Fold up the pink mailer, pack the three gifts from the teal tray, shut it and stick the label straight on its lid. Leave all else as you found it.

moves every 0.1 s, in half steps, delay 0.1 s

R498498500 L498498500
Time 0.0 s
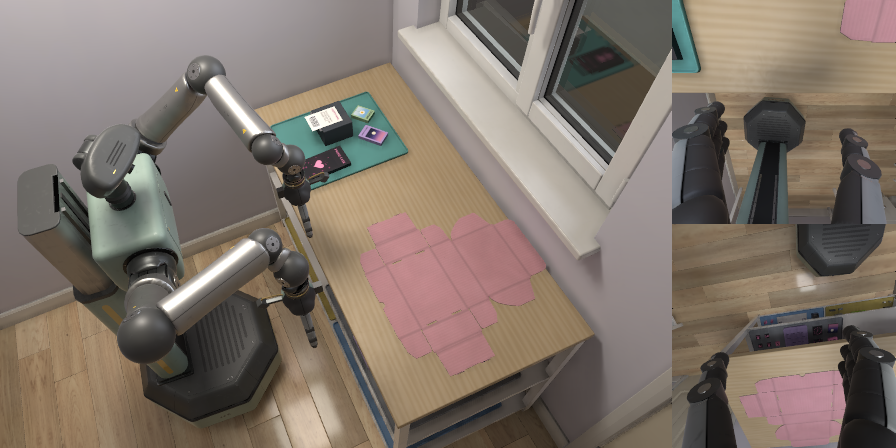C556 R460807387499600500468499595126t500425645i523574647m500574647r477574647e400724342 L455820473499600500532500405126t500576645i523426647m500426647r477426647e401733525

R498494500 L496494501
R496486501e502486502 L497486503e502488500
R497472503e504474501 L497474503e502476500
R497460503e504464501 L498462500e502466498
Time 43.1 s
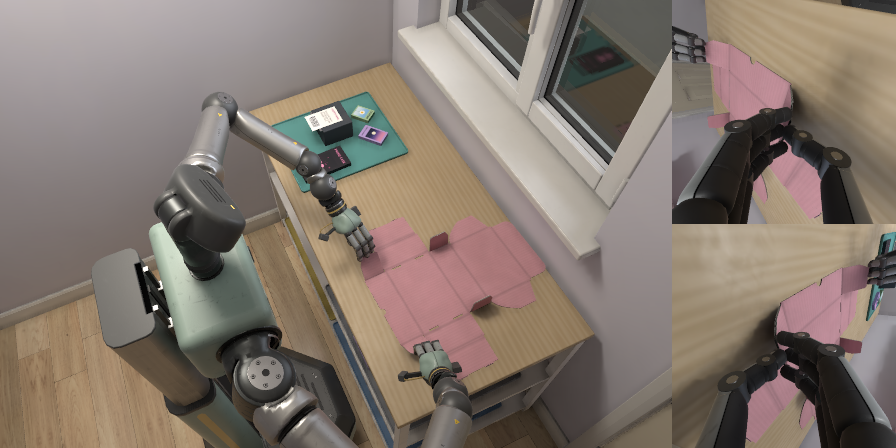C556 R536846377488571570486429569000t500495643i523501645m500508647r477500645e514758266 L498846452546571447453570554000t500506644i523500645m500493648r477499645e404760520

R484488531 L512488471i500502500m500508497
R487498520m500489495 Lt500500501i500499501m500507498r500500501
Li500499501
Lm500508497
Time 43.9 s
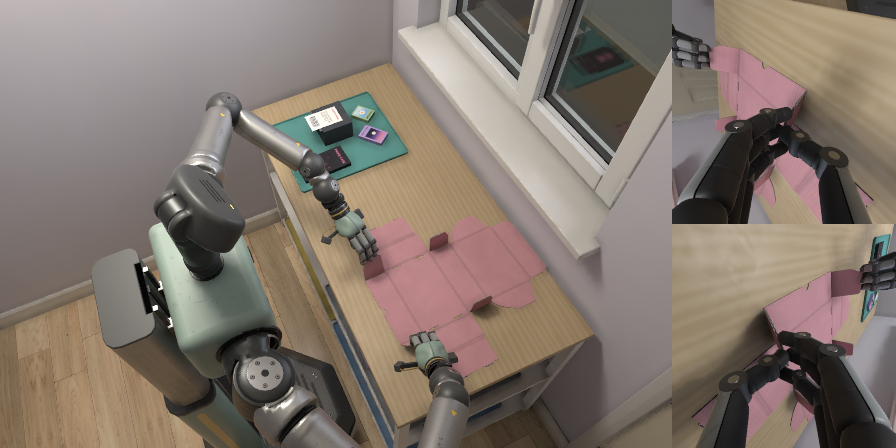C556 R534842381487570570487429569000t500497642i523503646m500509648r477497643e515758268 L500844448545571446453570554000t500503643i523500645m500492648r477500646e407760520

R486496527i500501500m500501500r500501500 L515492487500502500500t500501500m500499500r500499500
R485494536t500499500 L518488473i500499500
R482498539t500498500i500501499m500500499r500502500e522502527 L518492466t500502500i500498500m500499499r500498500e535500497
R481504541t500498500i500501499m500501499r500503500 L518500461t500502500i500497500m500498500r500497500
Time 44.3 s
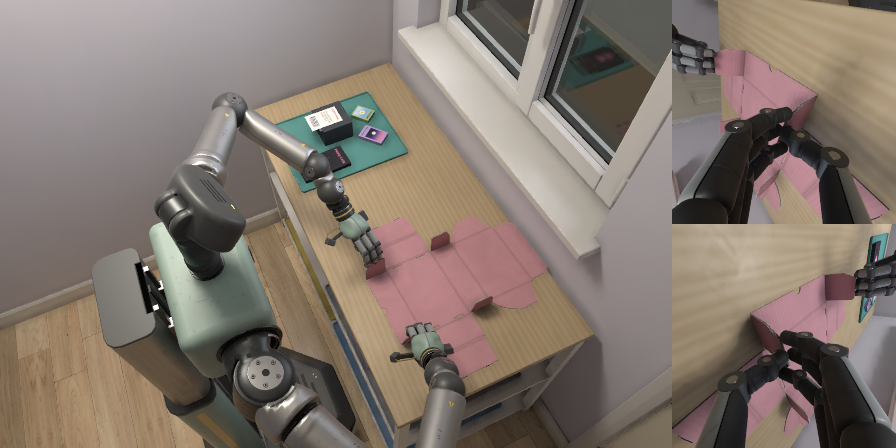C556 R532841387488570570488429569000t500496642i523505646m500511648r477498643e517759270 L504842444545571446454570554000t500504643i523500645m500491649r477499646e411761520

R481512538t500493501i500505500m500504500r500507501 L518508461t500507500i500492500m500496499r500492500
R482518537t500486502i500511500m500507499r500514502 L517516462t500514501i500488501m500494499r500488501
R483522535t500481503i500513500r500516503 L514522465t500520502i500486501m500492499r500486501
R486526532t500481502r500513502 L513526467t500520502i500489501m500494499r500489501
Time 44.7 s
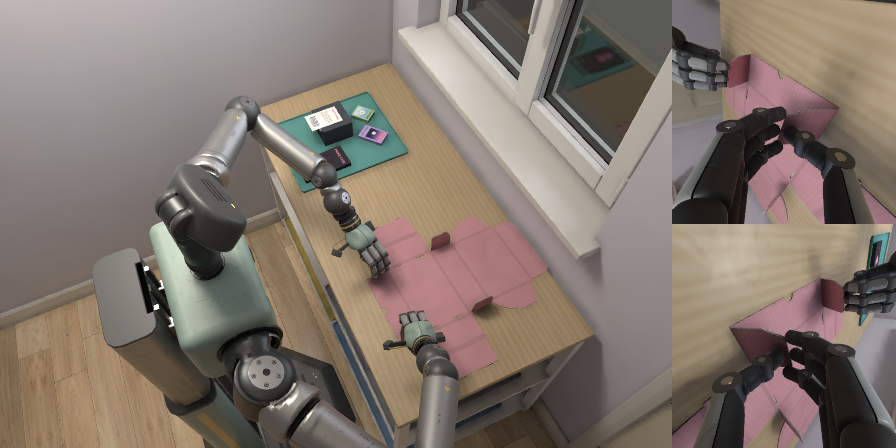C556 R528844395487570570488429569009t500488643i523512646m500515647r477507644e521761276 L508845436545571445454570554007t500511643i523491646m500487648r477491646e419763518

R488528526t500485501i500504500 L512528474t500516501
R487530520t500489501r500504501 L509530479t500511500
R489526514 L504528485t500507500
R494520508t500497501 L501520488t500504501
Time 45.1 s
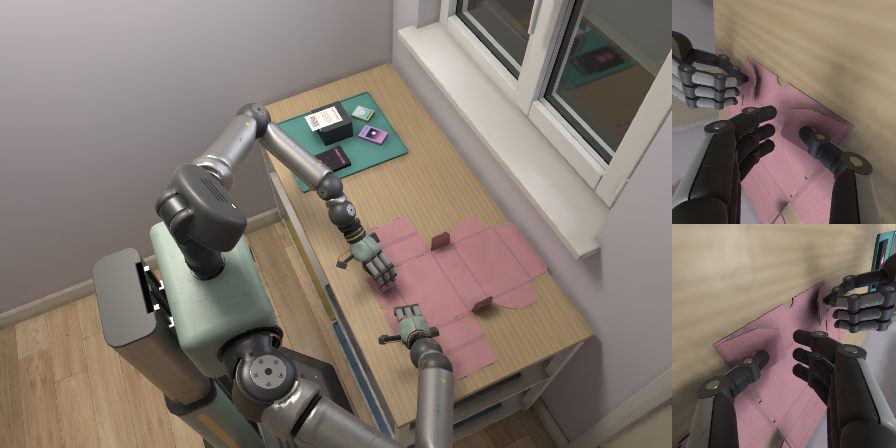C556 R525850401487570570488429569027t500473645i523519646m500518647r477517646e524765282 L511851431545571446454570554028t500528644i523483646m500482647r477482647e426768516

R501488493t500498501 L494486505t500501501
R510446475t500497502e490464470 L485442526t500501502e471460518
R524424450t500499502 L477422553t500498501
R531436428t500501501i500502501m500503500r500504500 L465438572i500496500m500497500r500496500
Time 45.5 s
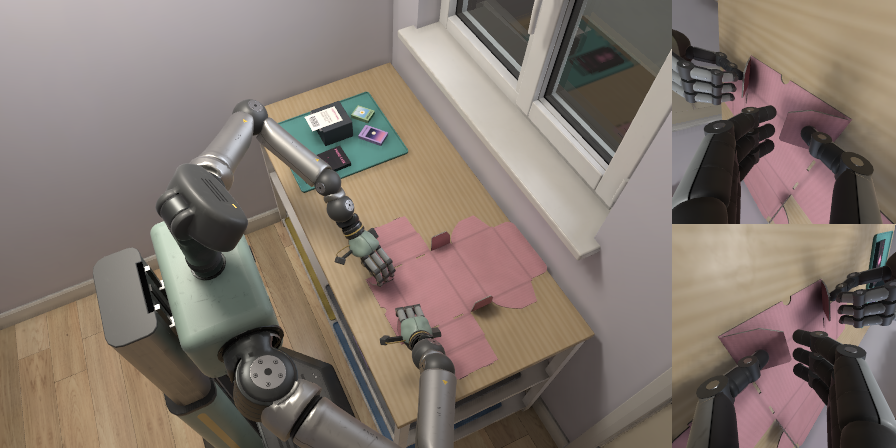C556 R527843398488570570487429569028t500473645i523519646m500518647r477517647e523763280 L509844434545571446454570554029t500529645i523482646m500482647r477482647e424765517

R519462439490500490500t500504500 L485462569513508510500t500502500i500491500m500492500r500492500
R500484474474498472500t500504499r500503500 L526480555536516525500t500506500i500488500m500489500r500489500
R488500499463494463500t500504499i500501500 L561492532546518533500t500509500i500487500m500487500r500487500
R488502503459494458500e550476569 L577498511544516531500t500511500i500488500m500487500r500487500e670452444
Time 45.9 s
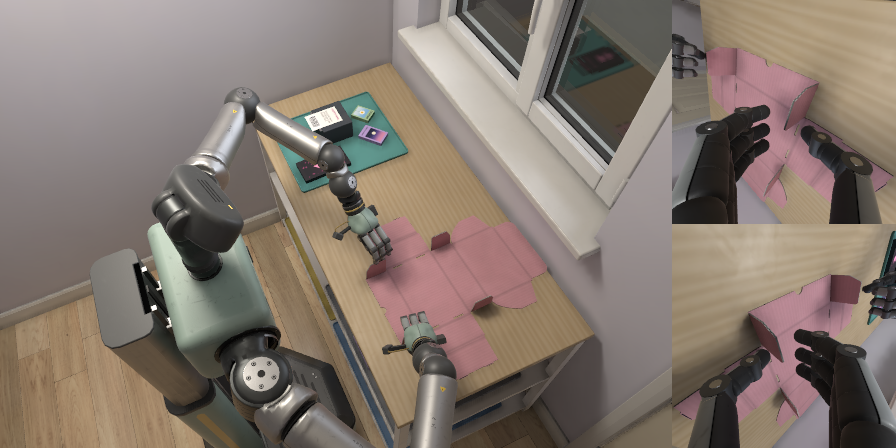C556 R530837387497580561478440577028t500475645i523520647m500520647r477521647e519756272 L509837448533583455452555568039t500530645i523474647m500474647r477474647e422756519

R482500501457496457500e557474592 L579504486540514526500t500512500i500488500m500488500r500488500e670456427
R478498498460496457500e559472616 L580508466535512520500t500513500i500488500m500488500r500488500e661470407
R479498501462496458500 L575516455531512516500t500513500i500488500m500488500r500488500
R482498504461496459500 L566526450527510514500t500513500i500488500m500488500r500488500
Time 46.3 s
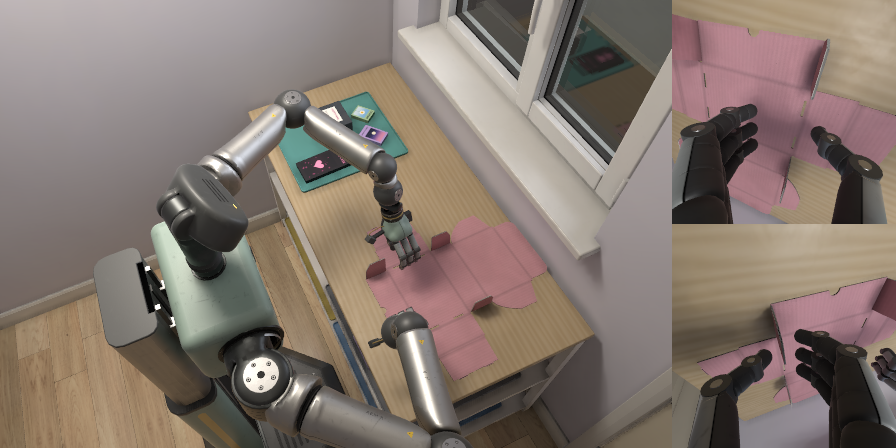C556 R527838387523591535462476589026t500477645i523521647m500521647r477521647e530751291 L527840445512597478452526584065t500543645i523460647m500460647r477460647e456748504

R486498505467496467500 L555538449527508514500t500508500
R492498504483498482500 L544552443529510512500
L528546448523508510500
L512524469514504505500
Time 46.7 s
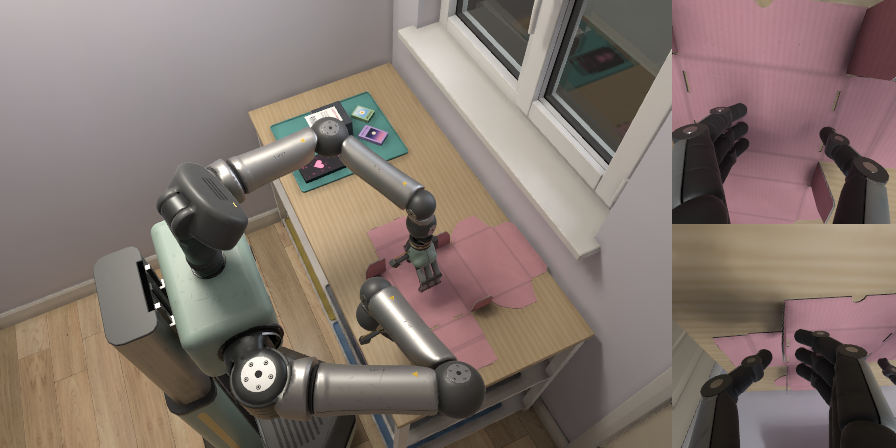C556 R525838387539590519457499590026t500477645i523521647m500521647r477521647e537746319 L538849434501600496457503590084t500552646i523450647m500450647r477450647e480748478

hold
hold
hold
L497498500
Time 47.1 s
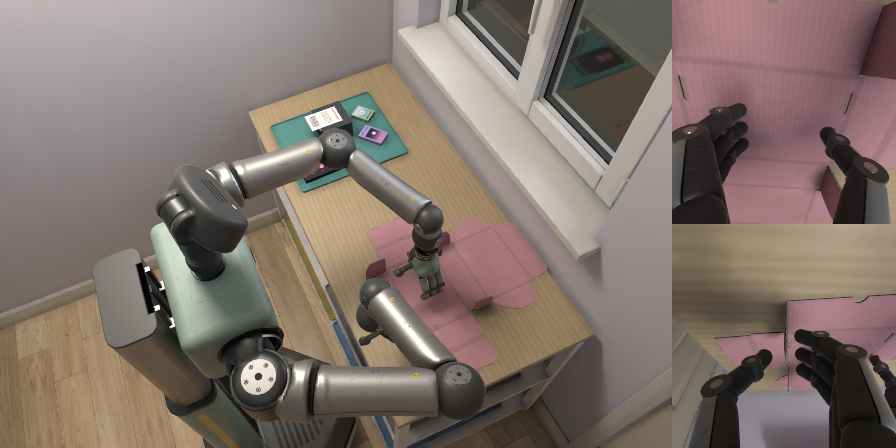C556 R525838387539590519458499591026t500477645i523521647m500521647r477521647e537746320 L539851432499600500458499591085t500552646i523450647m500450647r477450647e484750470

R500502500t500502500i500498500m500499500r500498500 L498500499
R508520503500502500500i500499500r500499500e502496507 L500514500500502500500
R517542508t500505498i500497499m500497499r500497499e501500511 L502530501500504500500
R518542509498502499500t500502500i500497500m500498500r500497500e501514506 L500534503e507518488
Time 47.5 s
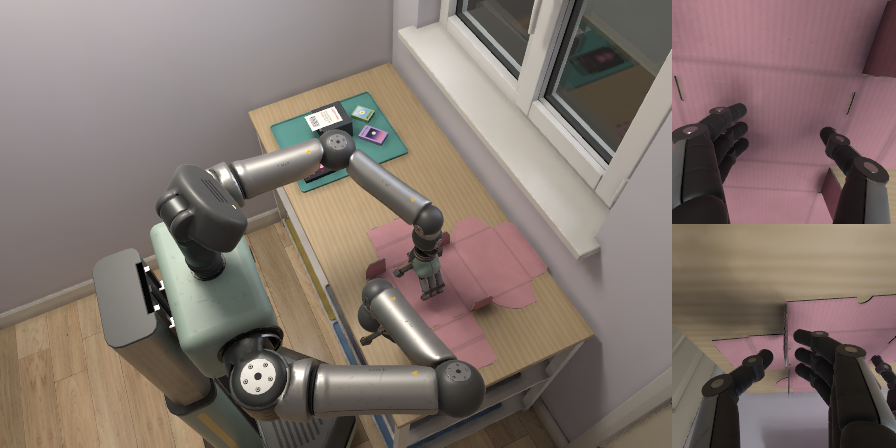C556 R527842388539590519458499591024t500478645i523520647m500520647r477520647e537746321 L539853432499600500459499591085t500552646i523450647m500450647r477450647e484751470

R512530507t500505500i500495500m500495500r500495500e499522502 L498530503
R505512504501500498500e498512496 L498518499
Rt500504500i500495500m500496500r500495500 L496522499t500500499
Rt500504500i500495500m500495500r500495500 L494522501
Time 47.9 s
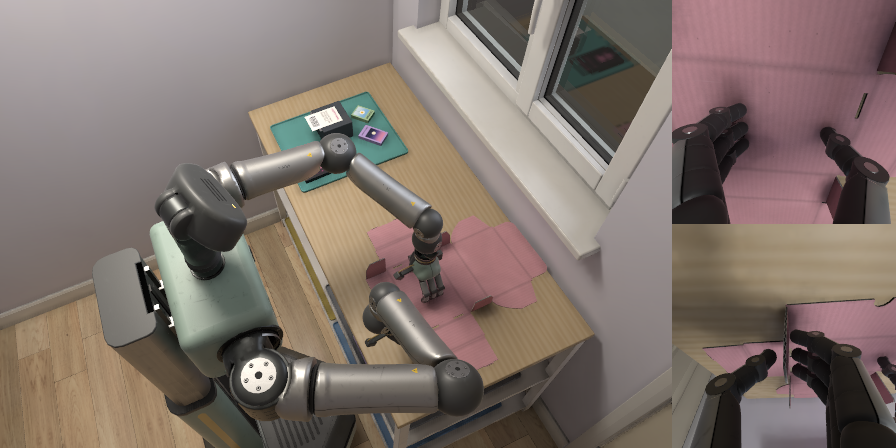C556 R529847389540590518459500591015t500483645i523515647m500515646r477515647e537749322 L540857432500600500459500591084t500553645i523450646m500451646r477451647e484753469

Rt500504500i500495500m500495500r500495500 L494522501m500498500r500498500
Rt500504500i500495500m500495500r500495500
Rt500504500i500495500m500495500r500495500 L494522501
Rt500504500i500495500m500495500r500495500 Lr500497500
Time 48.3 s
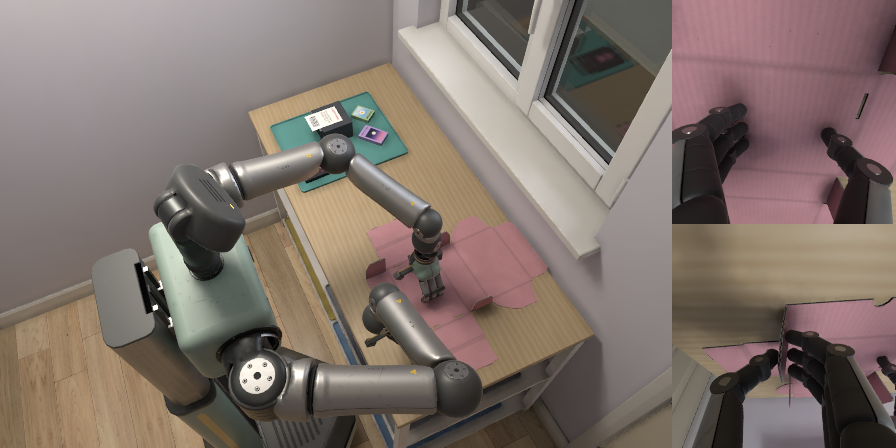C556 R529847389540590518459500591006t500487645i523510647m500511647r477510647e537749322 L540857432500600499459501591085t500553644i523450646m500451646r477451646e484753469

Rt500504500i500497500m500495500r500495500 Lt500499501i500499501m500497501
Rt500501500i500498499m500499500r500499500
Rt500505498i500496498m500499499r500498499
Rt500509496i500493497m500496498r500496498 Lt500499501
Rt500512494i500492496m500494497r500495497
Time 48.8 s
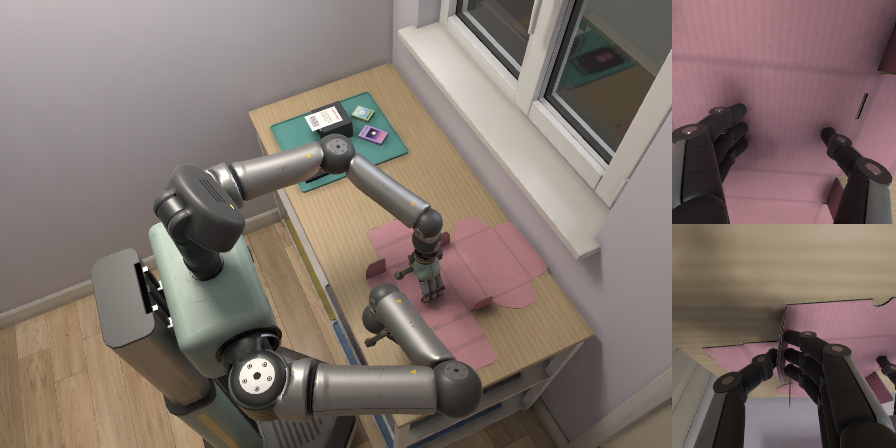C556 R529847389540590518459500591001t500488645i523509647m500507647r477506647e537749322 L540857432500600499459501591084t500553645i523450646m500451646r477449646e484753469

R506494505499500502500 Lt500498501i500498501m500496501
R514490508498500506500t500512495i500491497m500494498r500494498
R524488511490500523500t500511495i500491497m500494498 Lr500500501
R535490514481502541500 Lm500496500r500501500
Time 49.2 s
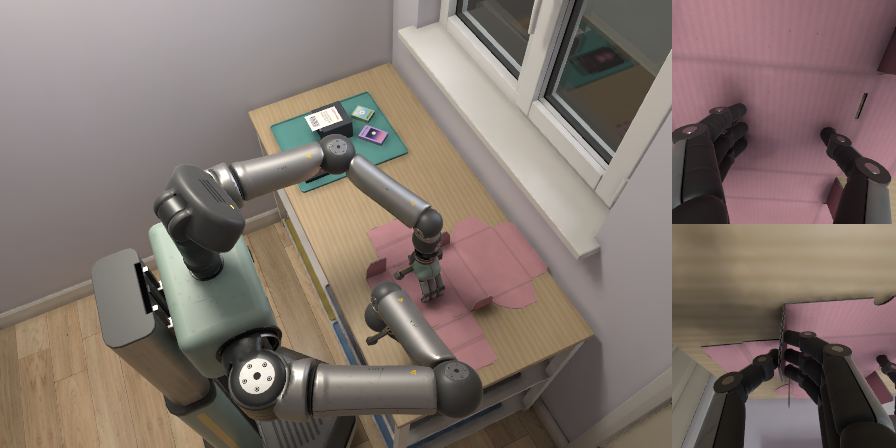C556 R530847390538591518459499591000t500490644i523508646m500507646r477505646e537748321 L540857432500600499459501591084t500552645i523450647m500450647r477448646e484753469

R544494519474502553500 Li500499500
R545498520473500558500e500480556
R544506521478500551500e499478573
R544512521484500541500e497498576
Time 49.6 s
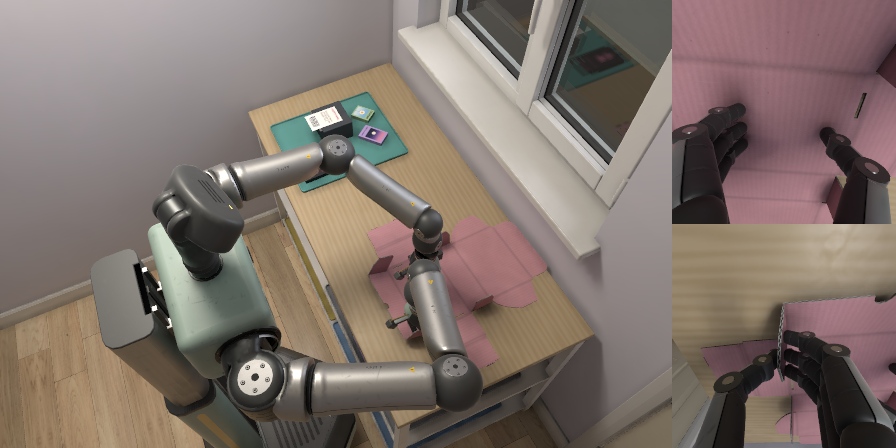C556 R536845392503600501459500591000t500490644i523507646m500506646r477505646e537743325 L540857432500600500459500591085t500552645i523449647m500449647r477449646e484754469

R541518519490500523500e498512562
R537524514e497516543 Lr500501500
R533526513500500500500e500514530 Li500500501
R530530510 Lt500500501
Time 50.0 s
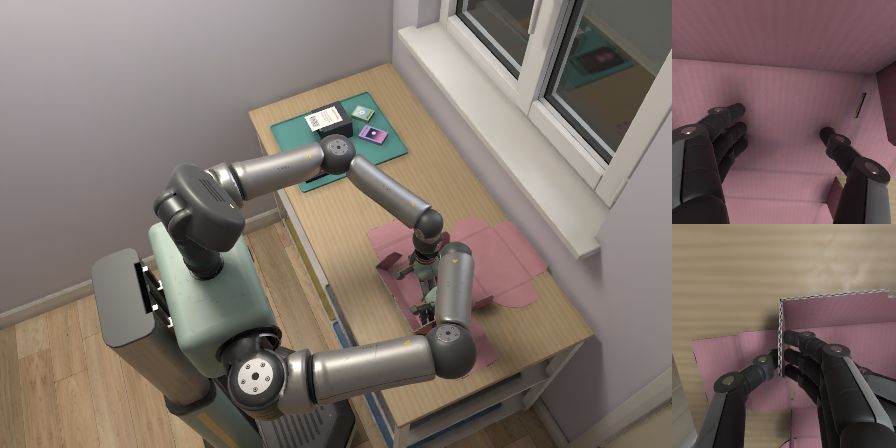C556 R544847396483598493459499591000t500490644i523507646m500506646r477505647e536744338 L540857432500600500459500591085t500552645i523449646m500449646r477449646e484753468

R525532507 Li500501500
R519534505t500509496i500494498m500496498r500495497
R512524504t500503499i500497499m500498499r500498499 Lt500501500m500498500
Rt500499500i500499500m500501500r500501500 Li500501501
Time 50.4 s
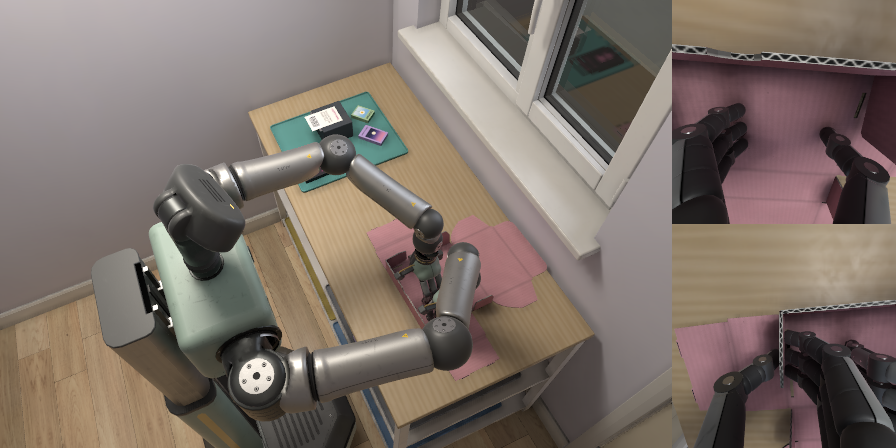C556 R549853399483598494459499591000t500490644i523508647m500506646r477505647e536747343 L540857432500600500459500591085t500552645i523449646m500449646r477449646e484753468

Ri500501500
R501506498t500499500m500501500r500502500 Li500501501r500500501
Rt500499500i500501499m500501500
Rt500497500i500504500m500504500r500505500 Lm500497501
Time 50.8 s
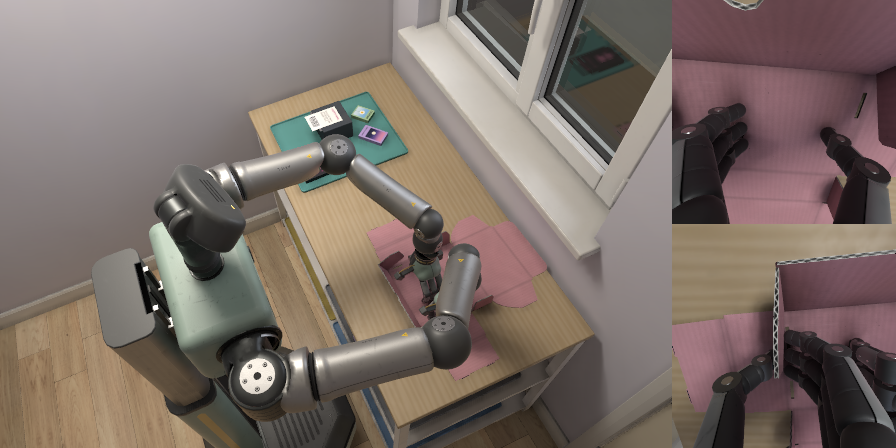C556 R550854399484598494459499591001t500489644i523509647m500507646r477506647e536748343 L540857432500600500459500591085t500552645i523449646m500450646r477450646e484753469

Rt500493500i500507500m500508500r500509500 Lt500499500i500501501
Rt500491500i500509500m500509500r500511500 Lm500498501
Rt500494500
Ri500504500
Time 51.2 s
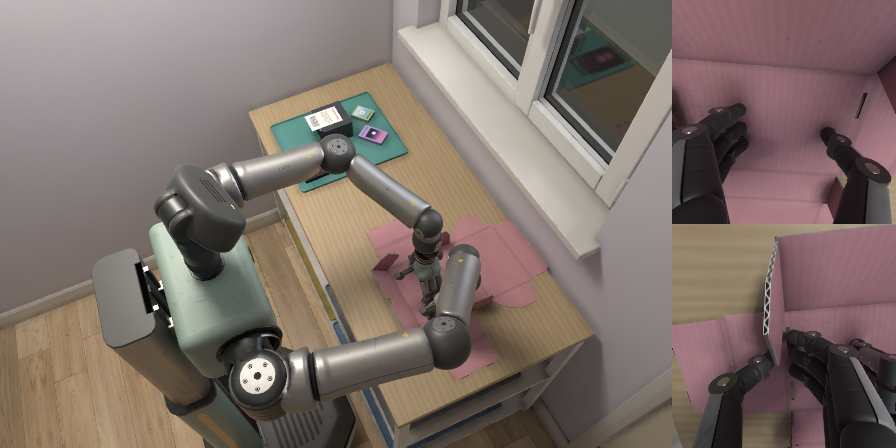C556 R550854399484598494459499591012t500484644i523514647m500514646r477513646e536748343 L540857432500600499459501591086t500552645i523449647m500449647r477450647e484753469

hold
R500496500t500498500i500502500m500502500r500502500
R503468500t500498500i500502500m500503500r500502500 Lm500499500
R506438502 Lr500499500
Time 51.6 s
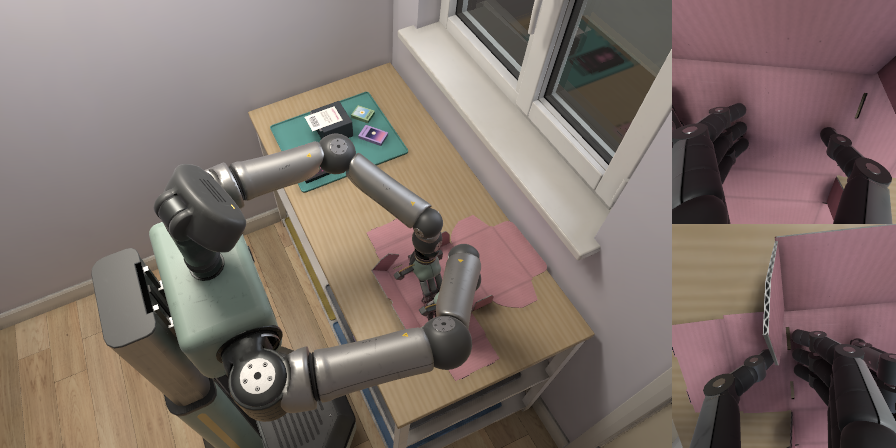C556 R550854399484598494459499591019t500480645i523518647m500517646r477518646e536748343 L540857432500600499459501591086t500552645i523449647m500449647r477450647e484753469

R520432510501500498500
R537440518e492458527 Lt500499501
R554452524500500497500e486460547
R566460529501500496500e482478559
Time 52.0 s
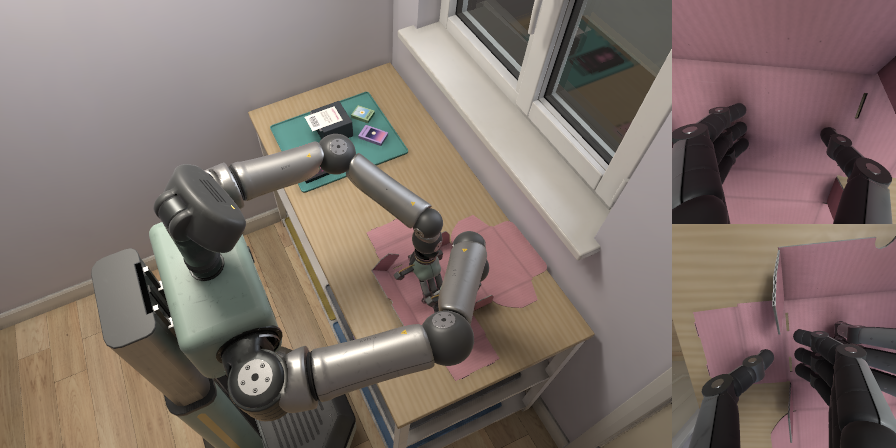C556 R554841400485599494459499591023t500479645i523520647m500520646r477520647e535740344 L540857432500600499459501591086t500553645i523449647m500449647r477450647e484753469

R570478531501500496500e480498565
R570492531501500496500
R570502531501500496500
R564512529502502494500e456558593
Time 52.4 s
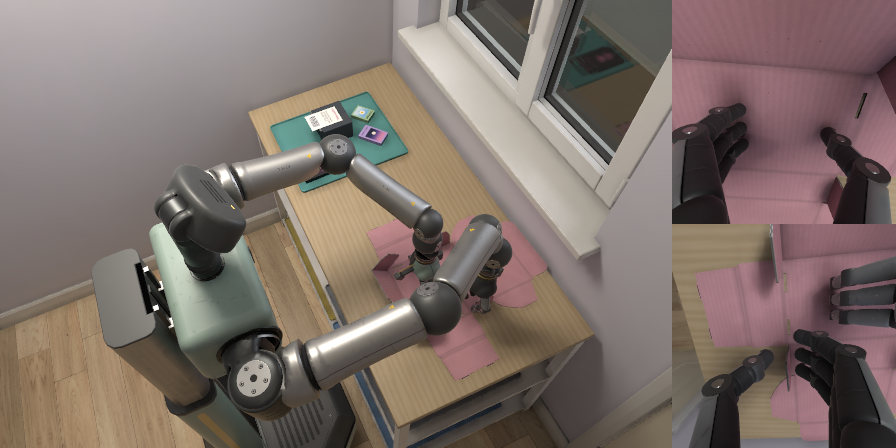C556 R571836408487599495459499591024t500479645i523520647m500520646r477520647e528741364 L540857432500600499459500591086t500552645i523449647m500449647r477450647e484754469

R547508524502500494500e462548569 Li500502500
R523500513 Lm500500501r500498500
Lm500500501
R500500497501500498500 Lm500500501
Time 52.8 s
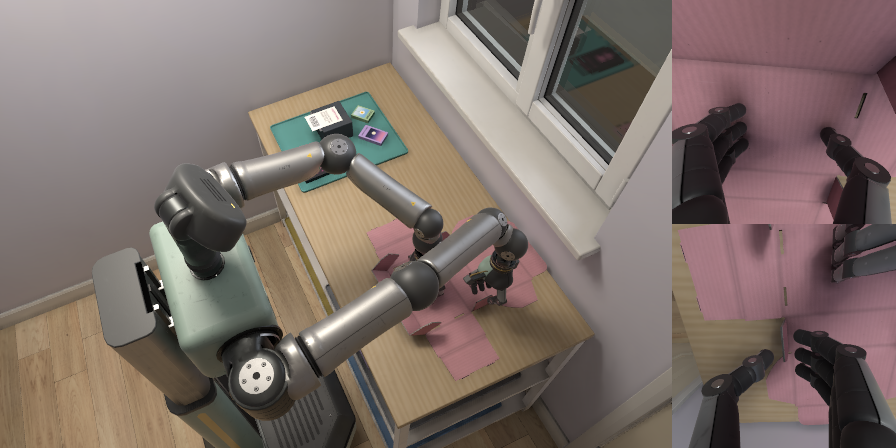C556 R579837412490599496459500591024t500479645i523520647m500520646r477520647e523747373 L540857432500600500459500591086t500552645i523449646m500449647r477450647e484753469

Lm500501500
hold
Li500502501
hold
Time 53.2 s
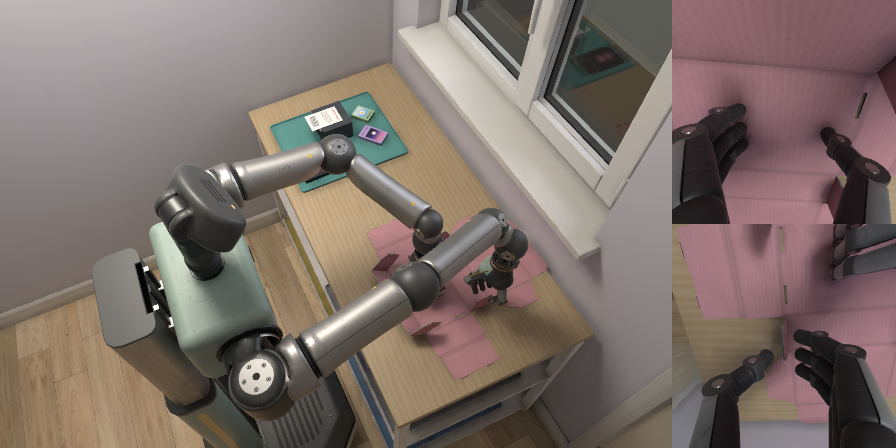C556 R580837412490599496459499591024t500479645i523520647m500520646r477520647e523746373 L540857432500600500459500591086t500552645i523449646m500449646r477450646e484753469

hold
R497502498
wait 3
R501526496 Lm500501501
R501550496500498500500t500503500i500498500m500499500r500498500 Lt500498500
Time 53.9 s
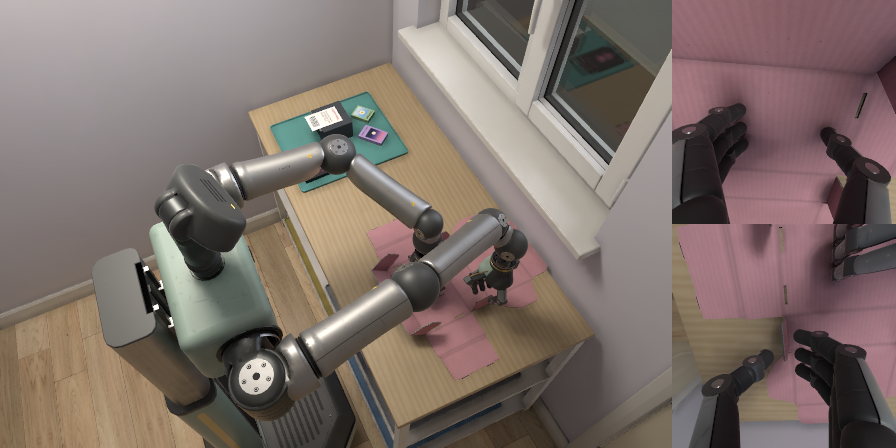C556 R580837412490599496459499591024t500479645i523520647m500520646r477520647e524746372 L540857432500600500459500591086t500552645i523449646m500449646r477450646e484753469

R497550498t500501500i500499500r500499500
R496532499t500504500i500495500m500496500r500495500
R496516499t500504500i500495500m500496500r500495500 Lr500498501
Ri500495500m500496500r500495500
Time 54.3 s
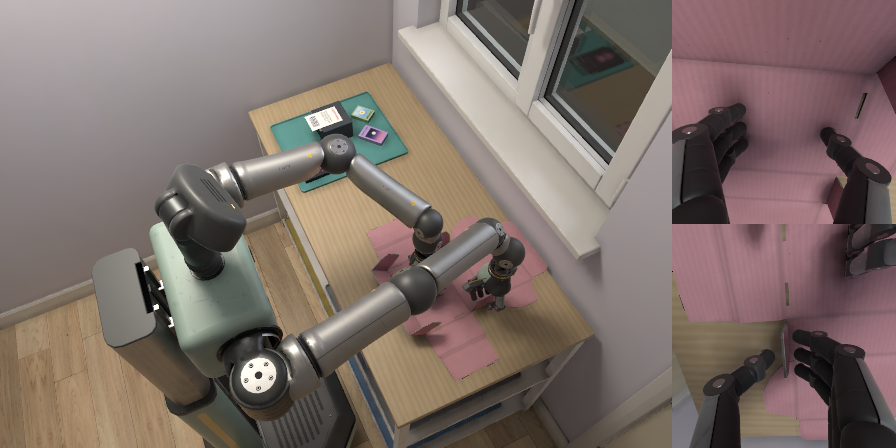C556 R580847412490599496458499591021t500480645i523518647m500519646r477518647e523753373 L540857432500600499459501591086t500552645i523449647m500449647r477450646e484753469

Rt500504500i500495500m500496500r500495500 Lm500502501
Rt500504500i500495500m500496500r500495500
Rt500504500i500495500m500496500r500495500
Rt500504500i500495500m500496500r500495500 Li500503501m500502500
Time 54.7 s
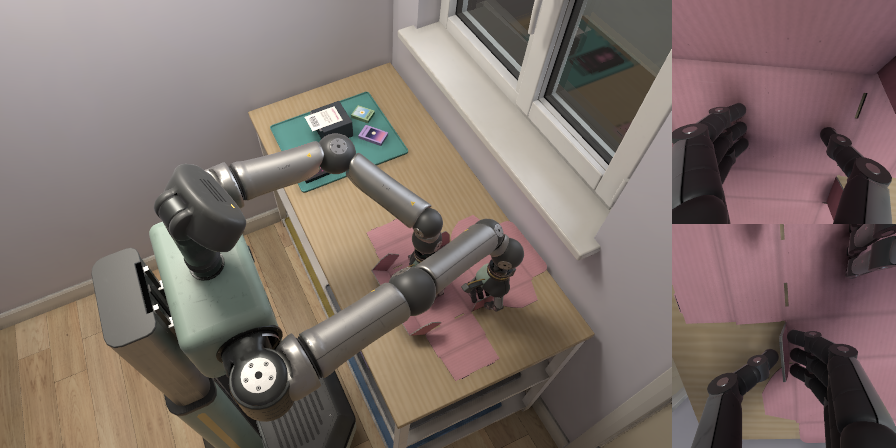C556 R579847412490599496458499591012t500485645i523512647m500514646r477512647e522754374 L540857432500600499459501591086t500552645i523449647m500449647r477450647e484753469

Rt500504500i500495500m500496500r500495500 Lr500497500
Rt500504500i500495500m500496500r500495500 Lt500498501
Rt500504500i500496500m500495500r500496500 Lm500502500
Rt500499500i500499499m500495500r500500499
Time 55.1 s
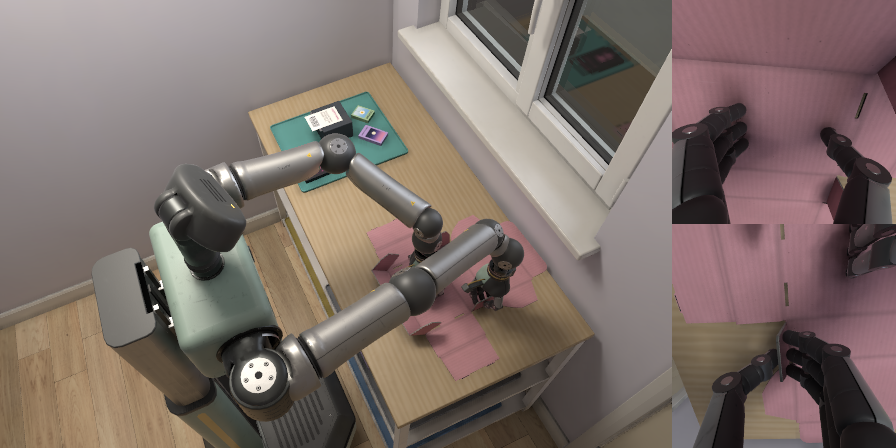C556 R579847412490599496458499591004t500488645i523507647m500510646r477508647e522754374 L540857432500600499459501591086t500552645i523449647m500449647r477450647e484753469

Rt500501500i500498499m500498500r500498499
Rt500506497i500496498m500499499r500496498 Lm500502500
Rt500511495i500494498m500498498r500493498
R497500498t500514493i500493497m500496497r500492497 Li500503500m500502500
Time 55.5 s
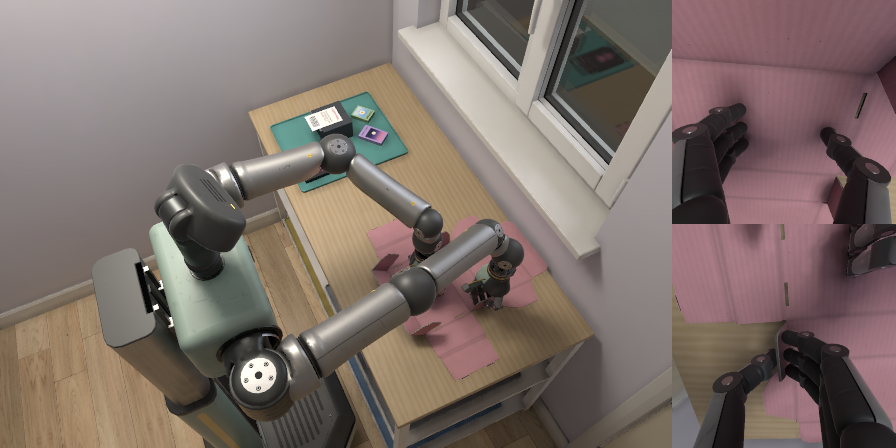C556 R579847412490599496458499591001t500488645i523506647m500507647r477507647e522754374 L540857432500600499459501591085t500552645i523449647m500450647r477450647e484753469

R489496494t500513494i500493497
R481494488 Lr500497500
R477498484502500494500
R474498485507500485500m500496499
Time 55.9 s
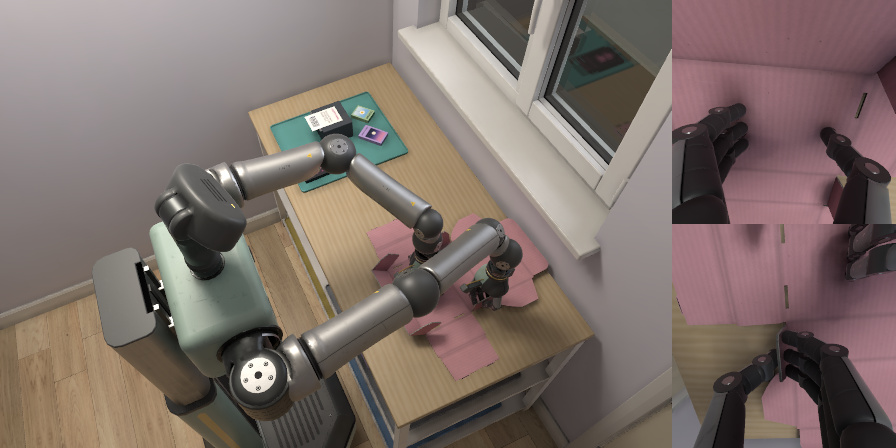C556 R578847411491600497458499591000t500490644i523506647m500506645r477506646e525751371 L540857432500600500459500591085t500552645i523449646m500450646r477450647e484753469

R473496486509500482500
R471498488511500476500e534490397 Li500503501
R471502488514500468500e529512391 Lm500501501r500497500
R469506488517500462500e520530392
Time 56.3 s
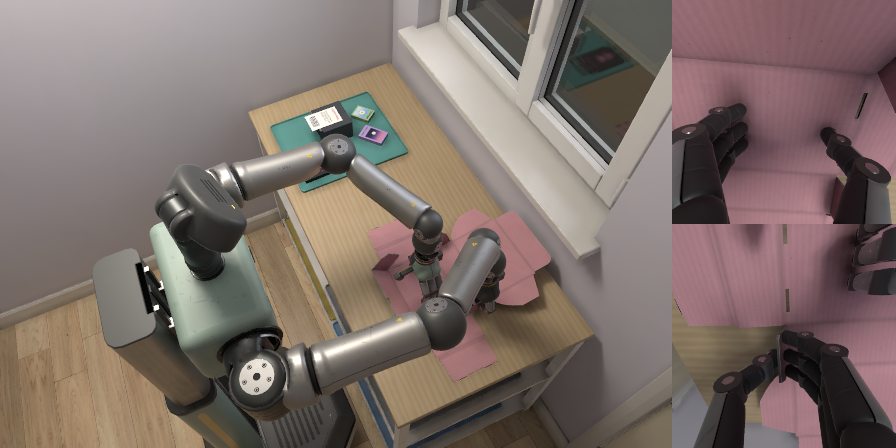C556 R575845409507600504458499591000t500490644i523506647m500506646r477506646e534744348 L540857432500600500460500592085t500552645i523450646m500450646r477449646e484753469

R464510485517500462500e512542403
R459512484517498462500
R462516483510498477500 Lm500500501r500499500
R464520485500500503500 Lr500501500
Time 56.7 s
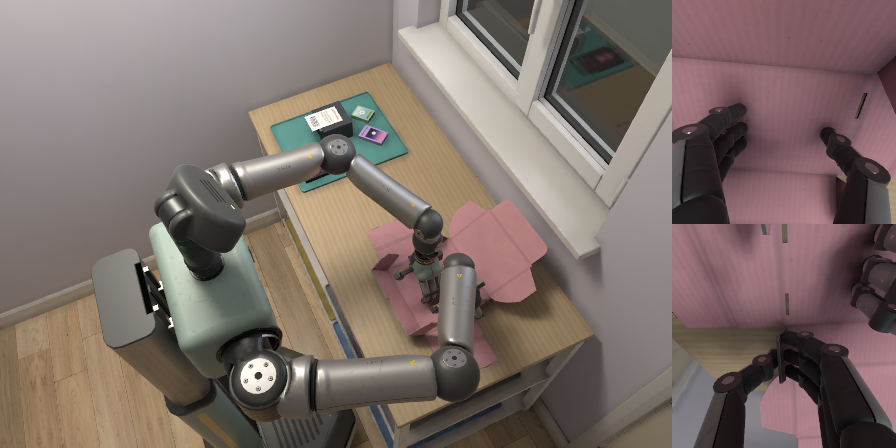C556 R569845407538591518458500591000t500490644i523506647m500506646r477506646e537750325 L540857432500600499460500592085t500552645i523450647m500450647r477447646e484753469

R468524486492500517500
R473526486488500521500 Lr500502500
R474526488489500524500
R477528487490502523500
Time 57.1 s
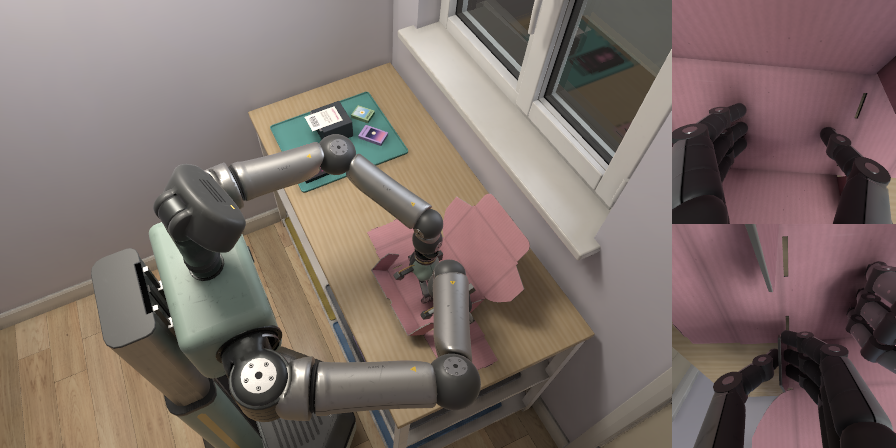C556 R564847405530594515458499591000t500490644i523505647m500506646r477506647e537751326 L540857432500600499460500592085t500552645i523449647m500450647r477448646e484753469

R480528490492502514500
R485526491
R489520491
Lm500499500
